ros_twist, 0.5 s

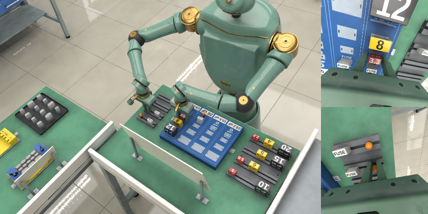R 470 -303 28, -1 0 -100, -5 -100 0, 13. L 433 -96 48, -1 -1 -100, -5 -100 1, 42. Base. Camera 1229 506 1333, -47 -44 -76, -57 81 -12

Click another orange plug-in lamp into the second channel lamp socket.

right_twist: {linear: {x: -0.003, y: 0.012, z: 0.060}, angular: {x: 0.00, y: 0.00, z: 0.00}}
right_gripper: {position: 0.000}
left_twist: {linear: {x: -0.002, y: 0.011, z: 0.080}, angular: {x: 0.00, y: 0.00, z: 0.00}}
left_gripper: {position: 0.042}
cmd_vel: {linear: {x: 0.000, y: 0.000}, angular: {z: 0.000}}
